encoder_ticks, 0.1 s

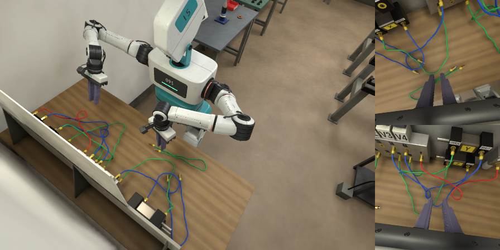R joints 129 74 -104 130 -84 90 55, 401 -300 240, 35 0 -94, 0 -100 0, 26. L joints 122 38 -104 113 -66 86 59, 390 137 215, 3 0 -100, -22 -98 -1, 16. Torso joints 329. Base. Camera 767 444 1095, -51 -26 -82, -56 83 9
3514,2890,868,3523,1094,3070,2675,26,3431,2479,869,3337,1291,3026,2722,16,329,0,0,2048

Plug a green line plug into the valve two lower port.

3514,2890,868,3523,1094,3070,2675,26,3396,2540,878,3375,1236,3012,2534,26,329,0,0,2048
